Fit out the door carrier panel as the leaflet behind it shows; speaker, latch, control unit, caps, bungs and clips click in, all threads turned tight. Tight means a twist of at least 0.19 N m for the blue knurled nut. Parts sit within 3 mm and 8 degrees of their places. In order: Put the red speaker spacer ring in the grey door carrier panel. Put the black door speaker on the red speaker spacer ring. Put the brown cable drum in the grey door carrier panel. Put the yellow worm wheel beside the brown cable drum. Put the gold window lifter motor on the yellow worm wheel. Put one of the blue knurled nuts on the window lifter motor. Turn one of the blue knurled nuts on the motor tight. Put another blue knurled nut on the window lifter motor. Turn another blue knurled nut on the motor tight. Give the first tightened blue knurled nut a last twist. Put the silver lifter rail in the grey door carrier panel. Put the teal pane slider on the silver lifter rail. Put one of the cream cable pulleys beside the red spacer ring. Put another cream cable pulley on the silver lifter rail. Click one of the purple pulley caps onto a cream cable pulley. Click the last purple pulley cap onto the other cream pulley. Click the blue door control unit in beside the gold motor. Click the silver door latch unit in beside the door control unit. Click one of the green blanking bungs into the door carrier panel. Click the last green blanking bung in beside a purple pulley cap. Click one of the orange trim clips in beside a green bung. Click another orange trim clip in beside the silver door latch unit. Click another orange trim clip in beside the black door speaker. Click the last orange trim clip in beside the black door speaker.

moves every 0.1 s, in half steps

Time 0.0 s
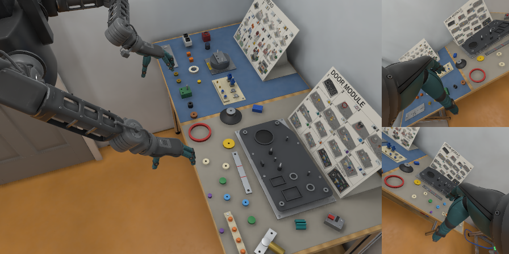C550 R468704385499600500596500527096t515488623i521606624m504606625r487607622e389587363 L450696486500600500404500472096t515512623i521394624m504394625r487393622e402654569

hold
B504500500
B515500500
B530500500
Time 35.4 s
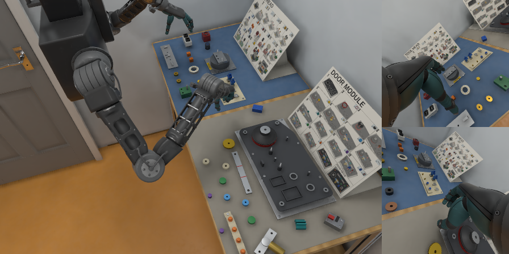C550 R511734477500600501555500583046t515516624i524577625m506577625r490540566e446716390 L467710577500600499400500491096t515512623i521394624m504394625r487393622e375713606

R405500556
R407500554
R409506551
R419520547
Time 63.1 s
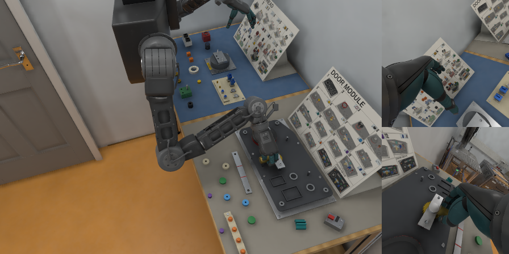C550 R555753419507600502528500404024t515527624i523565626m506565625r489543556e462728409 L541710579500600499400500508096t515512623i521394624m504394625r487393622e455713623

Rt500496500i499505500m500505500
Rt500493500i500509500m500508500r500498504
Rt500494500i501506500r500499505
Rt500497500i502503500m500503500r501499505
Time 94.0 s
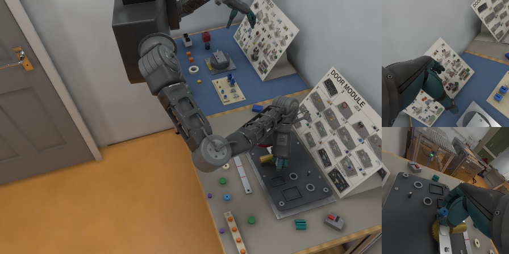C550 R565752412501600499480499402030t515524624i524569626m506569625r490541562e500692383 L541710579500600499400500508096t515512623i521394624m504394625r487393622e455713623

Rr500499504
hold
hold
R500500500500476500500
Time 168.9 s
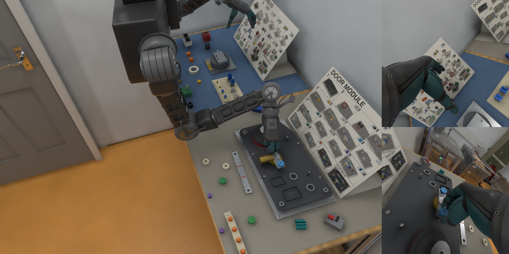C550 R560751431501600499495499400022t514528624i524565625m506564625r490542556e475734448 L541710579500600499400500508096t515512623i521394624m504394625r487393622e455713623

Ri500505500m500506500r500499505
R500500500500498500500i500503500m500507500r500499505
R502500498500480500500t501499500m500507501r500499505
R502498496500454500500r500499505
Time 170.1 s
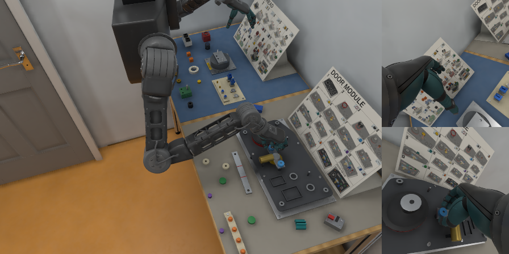C550 R560751431500600500600500498030t515525624i524569625m507569625r490540566e452726406 L541710579500600499400500508096t515512623i521394624m504394625r487393622e455713623

R500496500502382500500
R500498500504382500500e538414392
R502498500504382500500
R502496500504382500500e575442446
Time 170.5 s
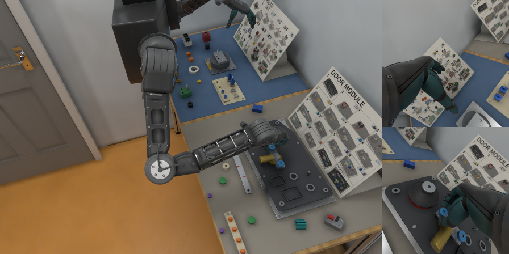C550 R559751431499600500570500572029t515525624i524569625m506569625r490540566e458709384 L541710579500600499400500508096t515512623i521394624m504394625r487393622e455713623

R502496500502382500500
R502498502502382500500e598482496
R502498500502382500500
R502498502502382502500
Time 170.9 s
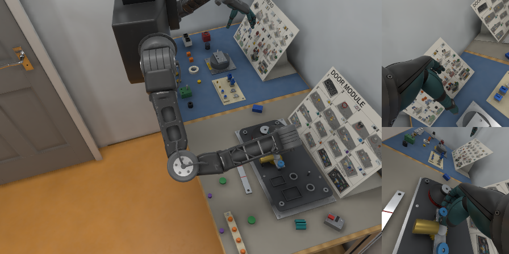C550 R560751431499600501506500600029t515525624i524569625m506569625r490540566e477704381 L541710579500600499400500508096t515512623i521394624m504394625r487393622e455713623

R500498500500382502500
R500500502500380502500t500502501i500498501m500496500
R500500504500380502500t500503501i500496501m500495500e596476534
R502500504500382502500t500504500m500495500e589456523
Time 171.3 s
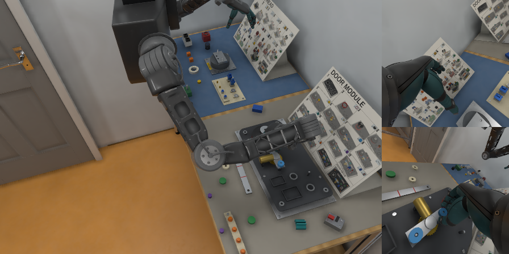C550 R560751431499600500430499572026t515526625i524568626m506566625r490540566e497702388 L541710579500600499400500508096t515512623i521394624m504394625r487393622e455713623

R502500498498400500500t500506500i500493500m500495500
R500502498498424500500t500506500i500493500m500495500e545476515
R498502500500472502500i499498499m500499499
R500500498500526502500t500503499i499496499m500499499
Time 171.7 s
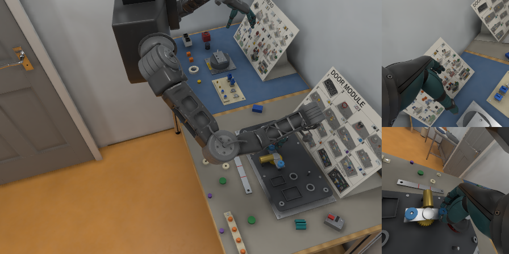C550 R560751431499600499404499530018t515530625i524564626m506563626r490540566e507696391 L541710579500600499400500508096t515512623i521394624m504394625r487393622e455713623

R500502496500574500500t500509497i499493498m500496498r500500499
R498502496500600500500t502515495i499490497m499492497r500500497
R498500498500614500500t503517494i498490496m499490496e429484444
R500500498500618500500t504518494i498490497r500500497
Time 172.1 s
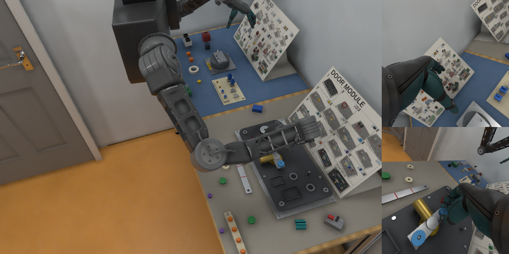C550 R560752431498600499445499584016t514531624i524562625m506562625r490540563e497695383 L541710579500600499400500508096t515512623i521394624m504394625r487393622e455713623

R500500498502620498500m500491497r500500497
R498500498502620498500
R498498498502614498500i498489497r500500497
R498500498502608500500
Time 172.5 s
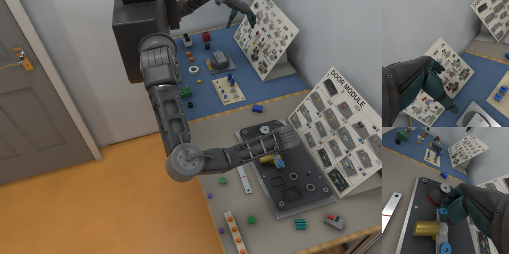C550 R560752430499600500522500598015t514532624i525562626m506562625r490540560e480685371 L541710579500600499400500508096t515512623i521394624m504394625r487393622e455713623

R498500498502596498500r500501497e464406460
R498498500502578498500
R498498500502566498500
R498500502502562500500r500501498
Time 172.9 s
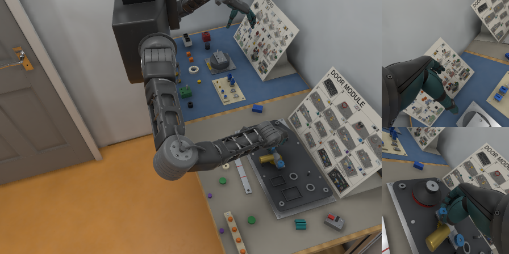C550 R559752430500600501569499572015t515532624i525563626m506562625r490541557e476670365 L541710579500600499400500508096t515512623i521394624m504394625r487393622e455713623

R498500504502562500500e486494497
R498500506502562500500e466544504
R498500504502564500500e451582513
R498500502500570500500
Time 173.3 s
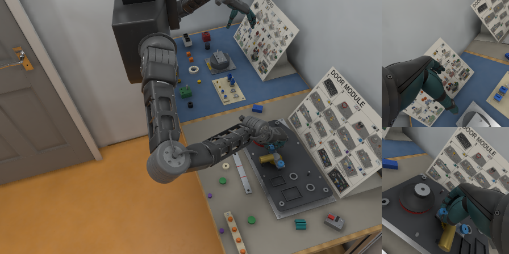C550 R559752430500600502593499536015t514531624i524562626m506561625r490542556e470675366 L541710579500600499400500508096t515512623i521394624m504394625r487393622e455713623

R498500502500586500500t505517495r500501500
R500500502500606498500
R500500502500616498500
R500500504500618500500
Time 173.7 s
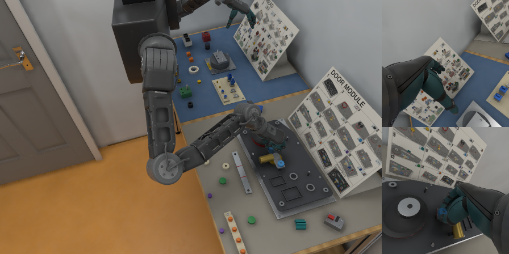C550 R559752431501600501594499465015t515531624i524562626m506561625r490543556e463703379 L541710579500600499400500508096t515512623i521394624m504394625r487393622e455713623

R502500504500618500500m500494497e543618618
R502498504500614500500
R502498504498584500500
R502500502498550500500
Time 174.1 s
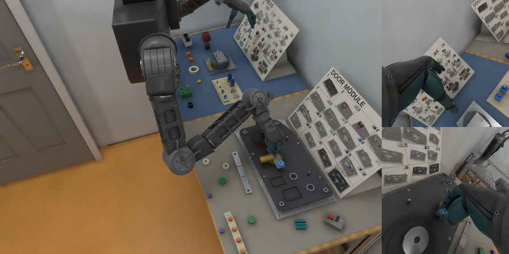C550 R560752431502600500552499415016t512531624i524560626m507563625r490543556e471722400 L541710579500600499400500508096t515512623i521394624m504394625r487393622e455713623

R500500500498530500500t507519494i498492497m499490496
R500500500500528502500
R500500500500528502500
R502498502500526500500t509519494e507526556
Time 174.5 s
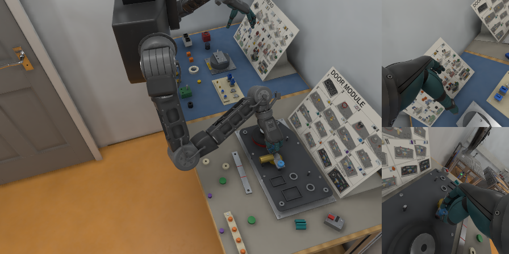C550 R560752431501600500537499407015t512531624i524560625m507563625r490543556e475726407 L541710579500600499400500508096t515512623i521394624m504394625r487393622e455713623

R502498502500526498500e486548611
R498500500500528500500e482548629
R498500500500532500500t507512497i499496499m499493498e493532623
R500500498498544500500t501502500i499498500m500498500e508518636
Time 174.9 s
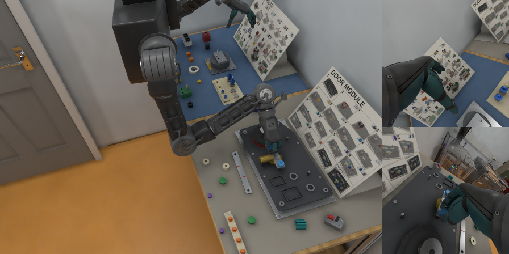C550 R560751431502600500515499401015t512531624i524559625m506563626r490543556e473734429 L541710579500600499400500508096t515512623i521394624m504394625r487393622e455713623

R498502498498550500500t500498500i500501500m500501500e518508641
R496504500498534502500t501497500i500504500m500504500
R496504500500514502500t501493500i500509500m500506499r500499501e506498534
Rt502494500i500509500m500506499r500498505
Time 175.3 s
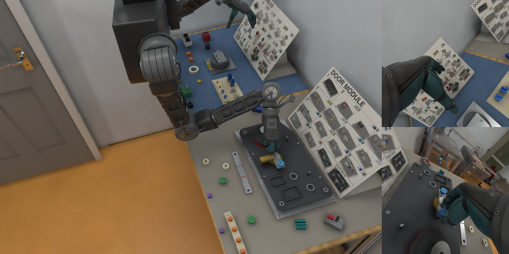C550 R560751431501600499495499400024t512526624i525565626m507565625r490543556e475734448 L541710579500600499400500508096t515512623i521394624m504394625r487393622e455713623

Ri499507500r500499505
R500502498t502499500i499502500m500507501r500499505
R500502496500494500500m499507501r500499505
R500500496500474500500r500499505
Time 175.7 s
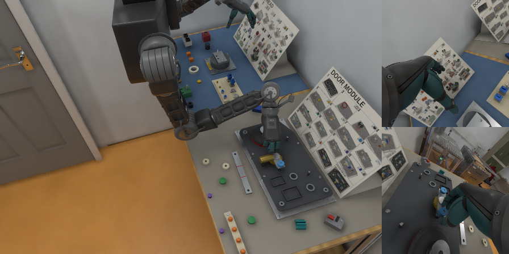C550 R560751432501600499497499400030t514524624i524569626m506568624r490541563e475734448 L541710579500600499400500508096t515512623i521394624m504394625r487393622e455713623

R502500496500450500500t501501500m500507501
R500500494500422500500
R500500496502404500500m501506502
R498500498502394500500e424492396
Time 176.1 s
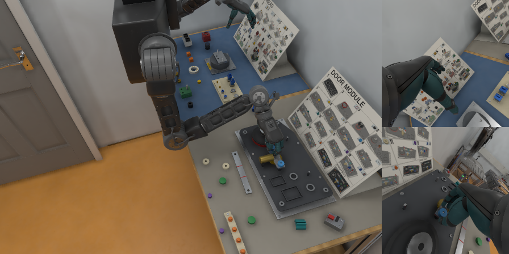C550 R560751431501600499549499413032t515525624i524569626m506574625r490541566e465735437 L541710579500600499400500508096t515512623i521394624m504394625r487393622e455713623

R500498500502392500500m500497500
R500498500502392500500m500495500
R500498500502392498500e449456381
R498498502502392498500m500497500
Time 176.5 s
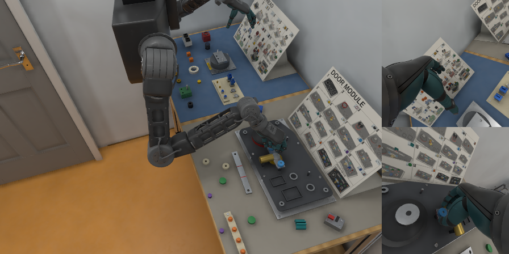C550 R560751431501600500595499469029t515525624i524569626m506569626r490541566e453730415 L541710579500600499400500508096t515512623i521394624m504394625r487393622e455713623

R498498502502392500500m500499500
R500498502502392500500
R502498502502392500500
R500498500502392500500e539422406
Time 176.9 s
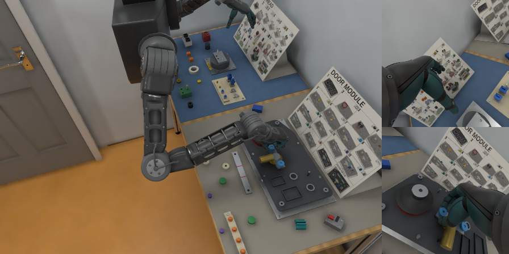C550 R560751431500600500591500541029t515525624i524569626m506569625r490541566e453716391 L541710579500600499400500508096t515512623i521394624m504394625r487393622e455713623

R500500500502394500500
R500500502504394500500e567448450
R500500502502398502500
R502500502502412502500
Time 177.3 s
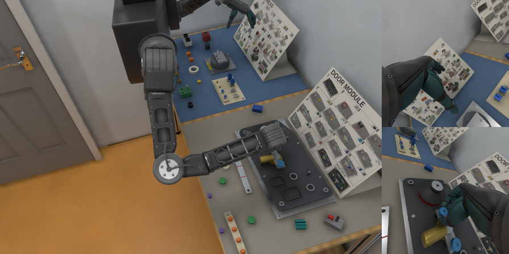C550 R560752431499600500542500591029t515525624i524569626m506569625r490541566e466705381 L541710579500600499400500508096t515512623i521394624m504394625r487393622e455713623

R500500500502434502500t500505500i500494500m500495500
R498504500502464502500
R498506500i500494500m500494500
R498506500500498500500t500504500i500494500m500494500
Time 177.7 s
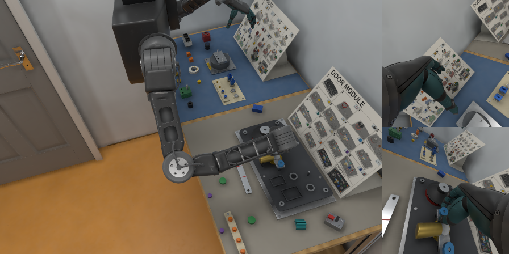C550 R560752431499600501520499598020t515529624i524564626m506564626r490541566e473704380 L541710579500600499400500508096t515512623i521394624m504394625r487393622e455713623

Rt500501500i500499500m500497500
Rt501512497i499494498m500495498r500500499
R500502498500504500500t502524491i498488495m500490494r500500497
R498502498500522500500t504531486i497484493m499485492
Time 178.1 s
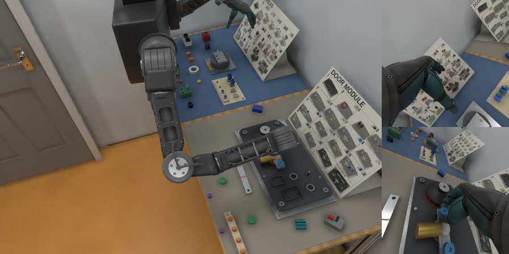C550 R560753431499600501522499598016t515532624i524562625m506563625r490541564e473704380 L541710579500600499400500508096t515512623i521394624m504394625r487393622e455713623

R498502500500542500500t503530487r500500497
R498500500500564500500i497483494m499484493r500500497e446508501
R500500500500578500500t504525490i498486495m500486494
R500500502500586498500t507527489i498485495m500484493r500500497e435524520
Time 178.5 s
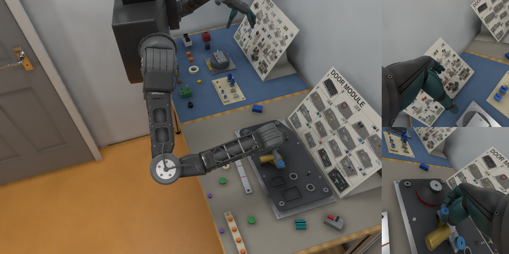C550 R559753431499600502563499577013t509533623i524560625m506563625r490541561e463705381 L541710579500600499400500508096t515512623i521394624m504394625r487393622e455713623

R500500500500588498500t510529488r500501497
R502500500500590498500t512529488m499483492
R502500500500588500500t514528488r500501497e460562568
R502500500500588500500t516528488
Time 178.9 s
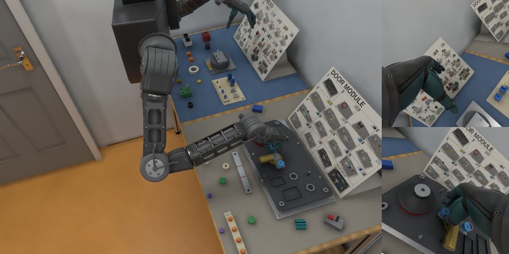C550 R559753432500600502596499527011t506535622i525558624m505563625r490542557e453714390 L541710579500600499400500508096t515512623i521394624m504394625r487393622e455713623

R504500500500586500500
R504498498498574500500t519528488m501482492r500501499
R502498498498556500500t521529488
R502498496498530500500
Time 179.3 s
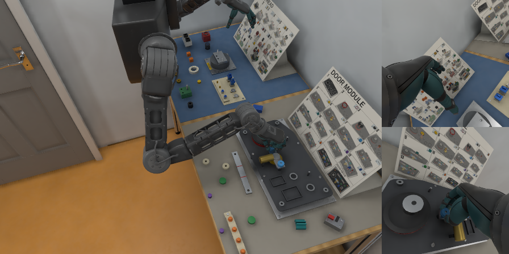C550 R560753432501600501598499482010t503535622i525557624m508563625r490543556e451725405 L541710579500600499400500508096t515512623i521394624m504394625r487393622e455713623

R500498496498512500500t524529487i496490496m498481491
Rt525529487i496488495
R500500500500502500500
hold
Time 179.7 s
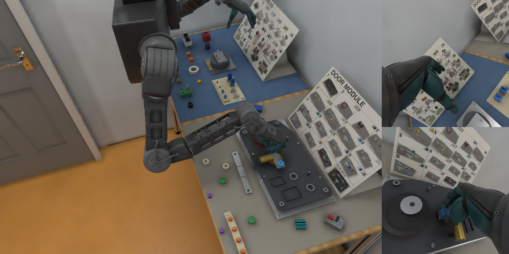C550 R560753431502600501598499480011t505535622i524558625m507562625r490543556e451726407 L541710579500600499400500508096t515512623i521394624m504394625r487393622e455713623

hold
R498500504500490500500t514522492i497489496m499489495
R498500502500476500500t504506499i499495499m500499500
R498500502500464500500t498499500i500500499m501504501
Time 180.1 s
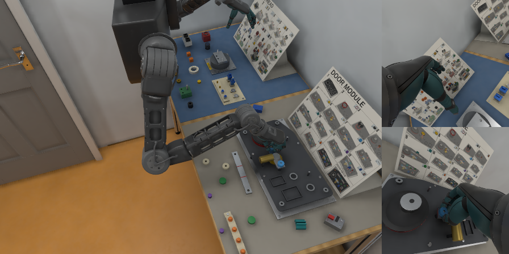C550 R560753431502600501600498491012t507534623i525561626m506560625r490543556e451724404 L541710579500600499400500508096t515512623i521394624m504394625r487393622e455713623

R500500502500456502500t498497500i500502500m501506501
R500502502500442502500t499494499i499504499m501507500
R500502500500428500500t504490500i500508500m500510500r500498505
R500500496500420500500t508491501i499508500m500506500r500499505
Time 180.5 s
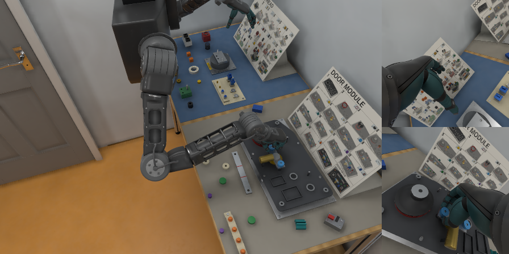C550 R559753431501600501594499533027t508526623i524567625m507570625r490542558e452716391 L541710579500600499400500508096t515512623i521394624m504394625r487393622e455713623

R500498496502420500500t507495501i499505500m500503500r500500506e538438432
R502498498502418500500t505499501i499501500m500499500r500499506
R502500500502418500500e554460465
R502498498500418500500
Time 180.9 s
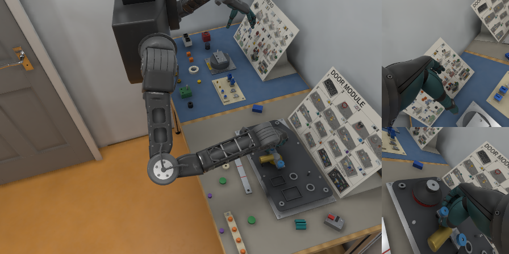C550 R559753431500600501561499579032t514523624i523570625m507570625r490540565e461704380 L541710579500600499400500508096t515512623i521394624m504394625r487393622e455713623

R502498500500420500500
R502500500500432500500r500500501
R502500498500448502500t499504500i500496500m500495500
R500498498500472502500
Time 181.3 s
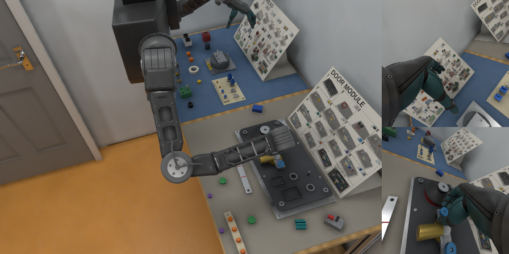C550 R560753431499600501522499598026t516527624i524568625m507568625r490540566e472702379 L541710579500600499400500508096t515512623i521394624m504394625r487393622e455713623

Rm500495500
R500500500500498500500t500503500i500496500m500495500
R500504500m500495500
Rt500503501i500496501m499500500
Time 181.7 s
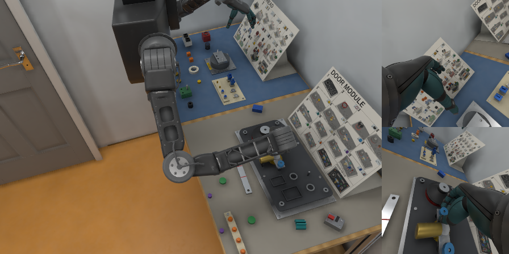C550 R560753431499600502520499598019t515529624i524564625m507563626r490540566e474702379 L541710579500600499400500508096t515512623i521394624m504394625r487393622e455713623

R500502498500504500500t500499500i500501500m500499499
R498502498500518500500t501510497i499495498m500494497r500500499
R498502500500536500500t502521492i498490496m500488495r500500497
R498500500500558500500e452504497
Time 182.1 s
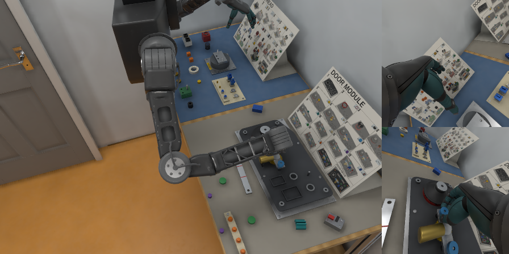C550 R560753431499600502536499593016t514532623i523563625m507562625r490540564e471702379 L541710579500600499400500508096t515512623i521394624m504394625r487393622e455713623

R498500500500574500500m499489496r500500497
R498500502500582500500r500500497
R498498502500582500500t508521492i499490497m499487495e441528521
R500500502500582498500t511524490i498489496m499485493r500500497
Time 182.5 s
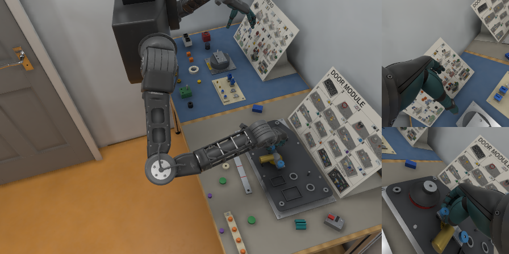C550 R559753431500600502580499560014t507533622i524560624m507563625r490540561e459705380 L541710579500600499400500508096t515512623i521394624m504394625r487393622e455713623

R500500502500582498500t514527489i498489496m499482492r500500497
R500498500500570500500t517527489
R500498500500554500500t520527489m498482491r500501497
R500498500500532500500t522526489
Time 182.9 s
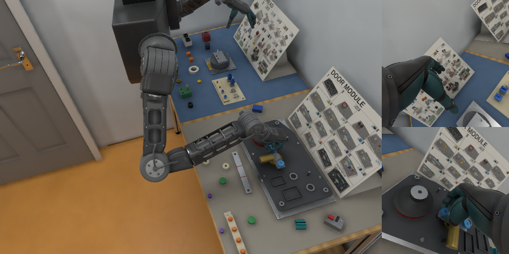C550 R559753432501600502598498520012t504534622i524559624m507563625r490541557e452714390 L541710579500600499400500508096t515512623i521394624m504394625r487393622e455713623

R500498500
Rt519528488m498481491r500501499
hold
R502498498498498500500t514522492i498493497m499485493
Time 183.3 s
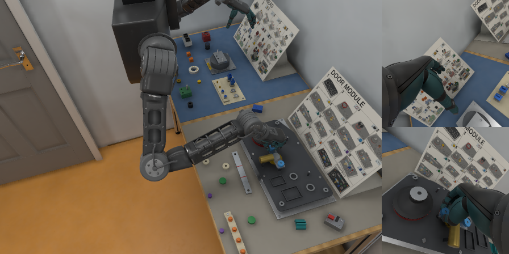C550 R559753432501600502598498518013t509533623i524559624m505563625r490542556e452716391 L541710579500600499400500508096t515512623i521394624m504394625r487393622e455713623

R502498496498488502500t505507498i499498499m501495498
R504498494498476504500t499499500i500501500m501501500r500499501
R504498494498466502500t499497500i500503500m501503500
R504498496500464500500t499495500i500505500m500505500
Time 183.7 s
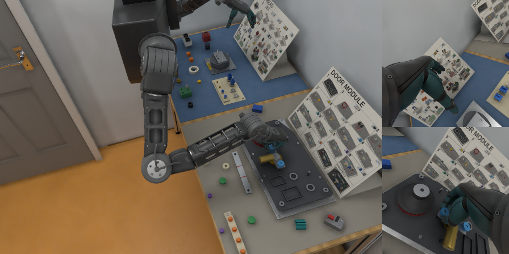C550 R559753431500600500593500536018t509530623i525562624m507565626r490541557e454712387 L541710579500600499400500508096t515512623i521394624m504394625r487393622e455713623

R502498496500468500500t503489501i500512501m500510500r500499504
R502494498500476500500t505490501i500513501m499507500r500499506
R500486500t505494501i499509501m500504500
R498476502t503499500i499502500r500500505
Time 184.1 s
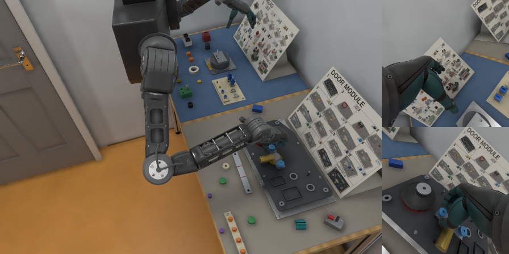C550 R560751431500600500588500548038t513521624i524575625m506573626r490540562e457707382 L541710579500600499400500508096t515512623i521394624m504394625r487393622e455713623

R498472502t502500500i499498500m500499500r500500504
R500472500
R500482500500498500500
hold
